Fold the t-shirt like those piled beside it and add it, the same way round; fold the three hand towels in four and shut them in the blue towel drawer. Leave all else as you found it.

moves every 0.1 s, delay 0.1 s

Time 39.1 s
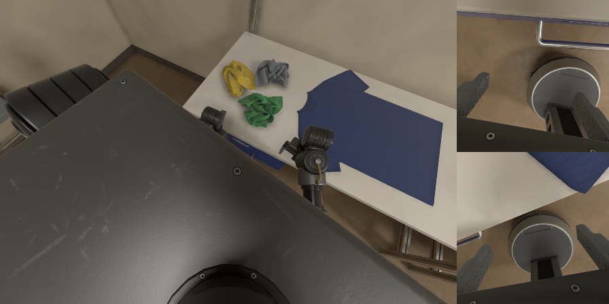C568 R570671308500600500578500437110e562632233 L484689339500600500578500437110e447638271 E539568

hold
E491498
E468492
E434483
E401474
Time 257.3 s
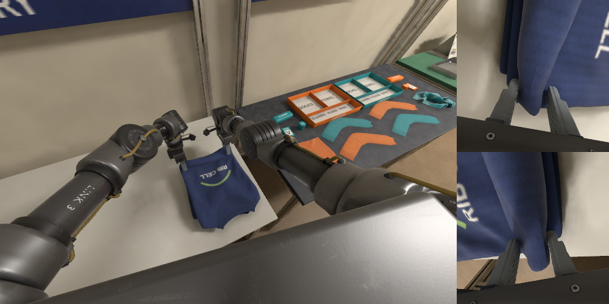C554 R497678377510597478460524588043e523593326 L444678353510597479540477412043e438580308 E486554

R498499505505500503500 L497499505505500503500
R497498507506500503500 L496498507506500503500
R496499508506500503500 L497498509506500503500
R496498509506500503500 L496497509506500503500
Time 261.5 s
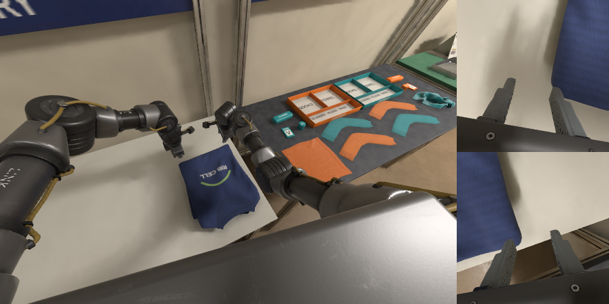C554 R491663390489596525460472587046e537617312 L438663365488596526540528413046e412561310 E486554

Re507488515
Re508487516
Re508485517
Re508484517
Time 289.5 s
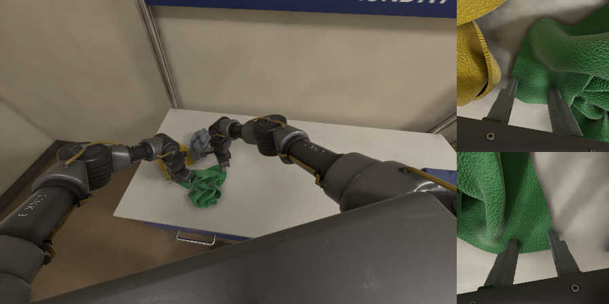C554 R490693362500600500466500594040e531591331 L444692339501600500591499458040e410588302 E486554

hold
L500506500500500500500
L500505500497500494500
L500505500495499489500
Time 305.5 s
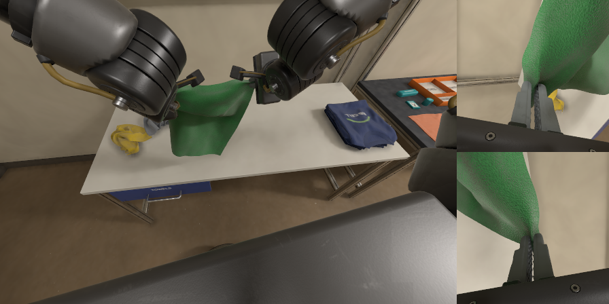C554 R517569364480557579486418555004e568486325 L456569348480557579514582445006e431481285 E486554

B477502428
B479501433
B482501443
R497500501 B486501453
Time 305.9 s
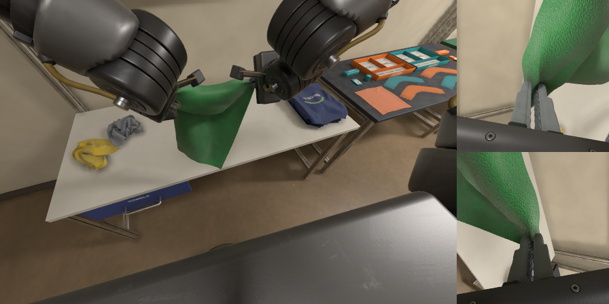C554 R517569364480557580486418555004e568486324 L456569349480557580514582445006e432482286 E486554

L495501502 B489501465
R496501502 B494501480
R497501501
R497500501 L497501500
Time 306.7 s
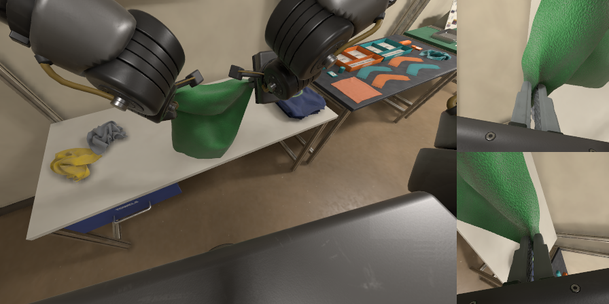C554 R517569364480557580486418556004e571486321 L456569348480557580514582445006e434482286 E486554

hold
hold
hold
B500500500
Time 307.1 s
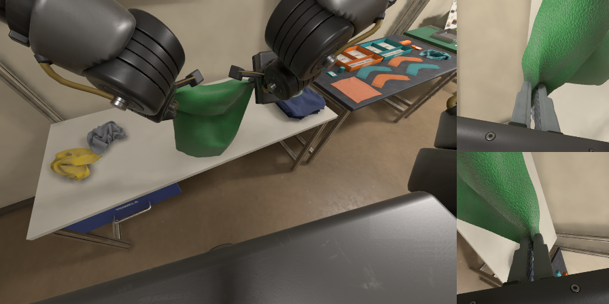C554 R517569364480557580486418555004e570486322 L456569348480557580514582445006e433481286 E486554

hold
R501503499 L501504499
R501508499499500500500 L501509499499500500500
R501517498 L501520498498500500500
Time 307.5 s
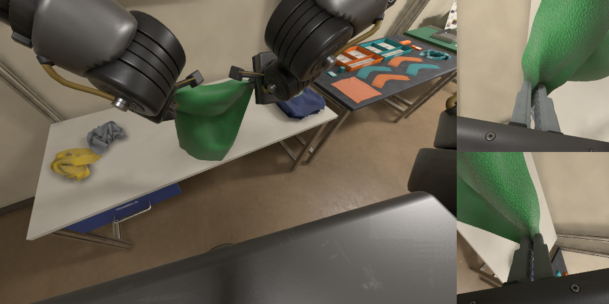C554 R517570364480557580486418556004e570486323 L456570348480557579514582444006e434482287 E486554

R502525499498500500500 L502529498498500499500
R502535498497500499500 L503541498497500499500
R503541498495500499500 L503549498496500499500e515531524
R504546496495500499500 L504554497495500499500e516536525
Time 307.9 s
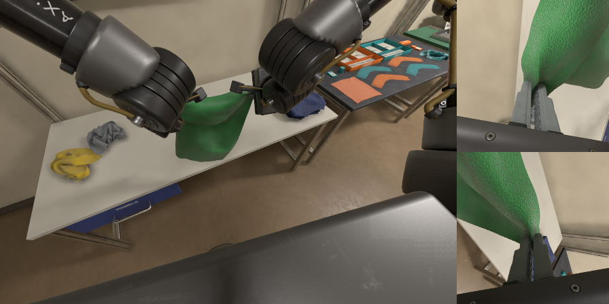C554 R517580363481560578485420558004e567491327 L457582348480560577515580442006e437488292 E486554

R505548496495500499500 L504556495496500499500e515539525
R504548496496500499500 L504555495496500499500e511544525
R504547496495500499500 L504555495495501499500e500552526
R503547495495500499500 L504555496495500499500e497553524
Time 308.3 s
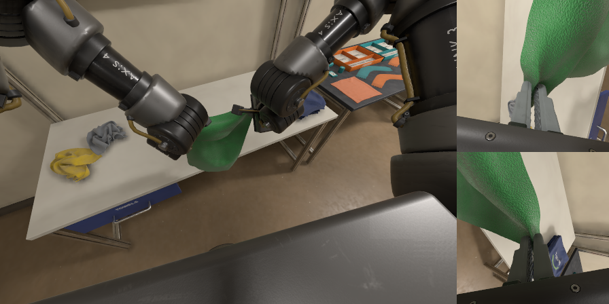C554 R519599362482565574484424563004e562504335 L458604346481565574516576437006e442503302 E486554

R504547496495500499500 L503556495495500499500
R504548495495500499500 L504557495496500499500e498554517
R505547496496500499500 L505555495496500499500e490558515
R505548495496500499500e519554512 L504556495495500499500
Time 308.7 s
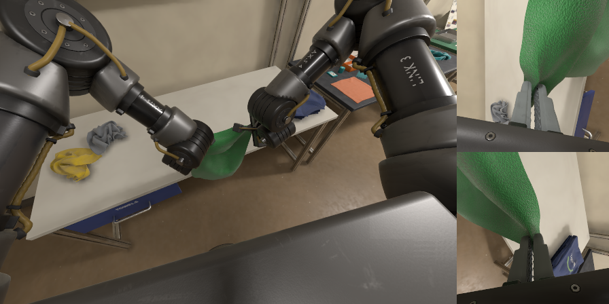C554 R520617360483570570483428568004e561520342 L460626345482569570517572433006e442524310 E486554

R503548495495500499500e530561509 L503555495495500499500e484558506
R504546496495500499500e535561504 L503554496496500499500e485556504
R504544496496499499500e535556499 L504552495496500499500e480559501
R503538496497499500500e533549496 L503545496497500499500e481550498
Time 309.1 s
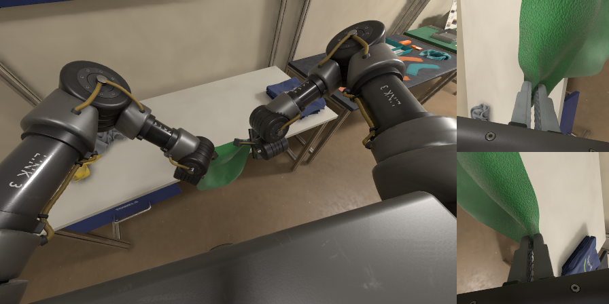C554 R522636359484574565482433572004e570542345 L461647343483574565518567428006e437547313 E486554

R503531496497500500500e526538494 L502537496497500499500e481543496
R501520497498500500500 L502525497e487528497
R500512498 L501516498499501499500
R499505499 L500507499
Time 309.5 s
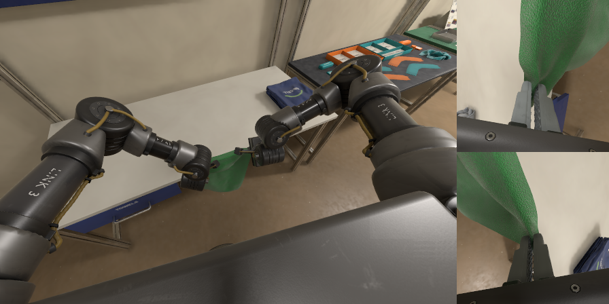C554 R523647358484576563481435574004e579558344 L462661342483576563519565426006e430564312 E486554

R500502499499500500500
R501500500
hold
hold
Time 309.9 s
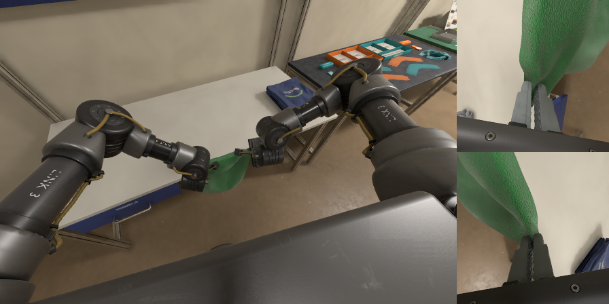C554 R523648358484577562481436574004e580559344 L462662342484576563519565426006e430566312 E486554

hold
hold
hold
B504500501
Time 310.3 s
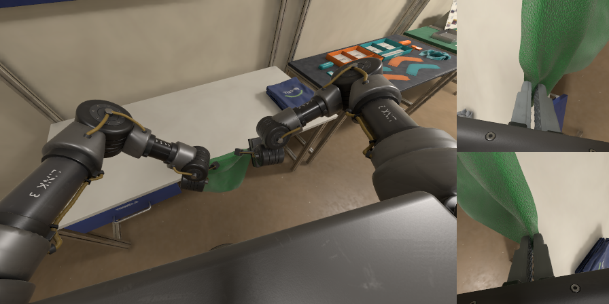C554 R523648358484577562481436574004e580559344 L462662342484576563519565426006e430566312 E486554

L500500500499499500500 B513500503
B525500505
L499502503 B536500506
B546500507
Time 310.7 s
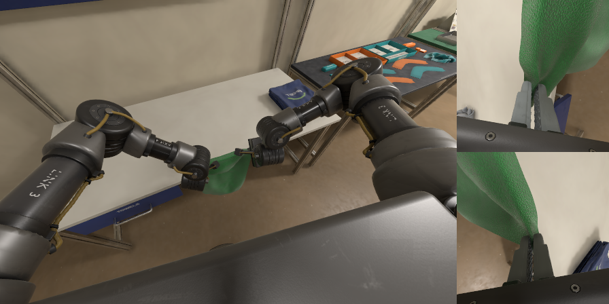C554 R523648358484576563481435574004e580559343 L462661343483576562519565426006e430566312 E486554

B554500509
B561500511
B565501513
B567501515
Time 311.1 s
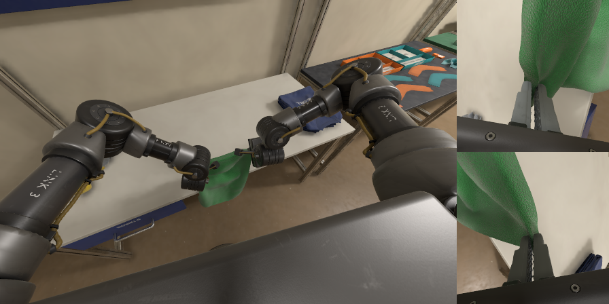C554 R523648358484577562481436574004e581559340 L462662342484577562519564426006e431566309 E486554

B567501514
B563500512
B557500512
B551500511
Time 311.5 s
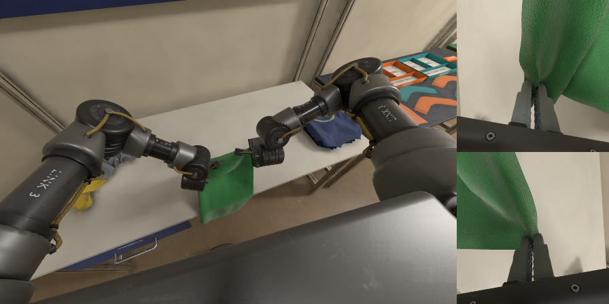C554 R523648357484577562481436574004e582559339 L463662341484577562520564425006e431566308 E486554

B542500510
B531500507
B519500505
B508500502
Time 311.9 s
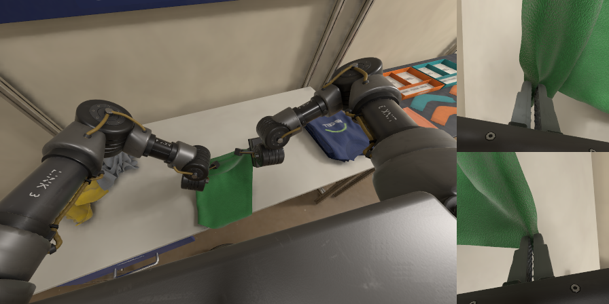C554 R523648357484577562481436574004e581559341 L463662341484577562519564425006e431566310 E486554

L501497496501500500500
hold
hold
hold
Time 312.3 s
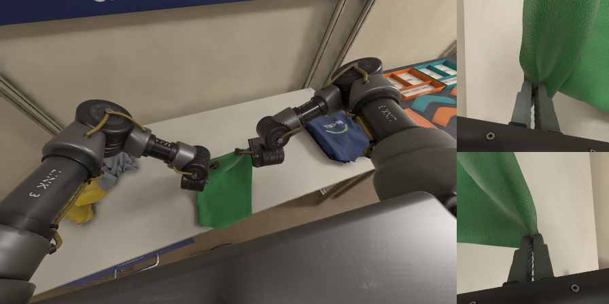C554 R523648358484576562481436574004e580559344 L462662342484576562519564426006e429566313 E486554

hold
L500501501
hold
hold
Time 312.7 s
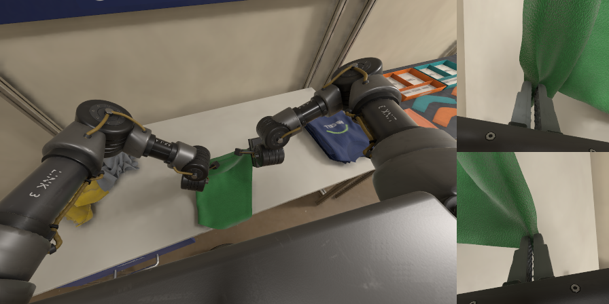C554 R523648357484577562481436574004e580559343 L462662342484577562519564426006e430566311 E486554

hold
hold
hold
hold
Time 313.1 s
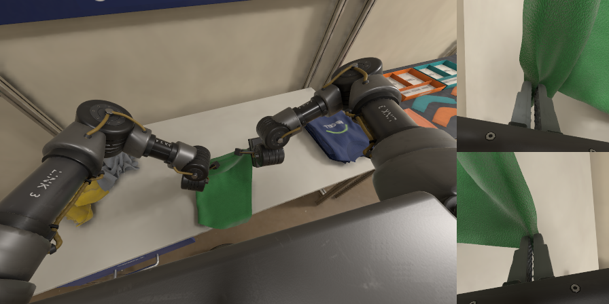C554 R523648358484577562481436574004e580559344 L462662342484577562519564426006e430566312 E486554

hold
hold
R500500500
R499502502499500500500 L500501500498500499500
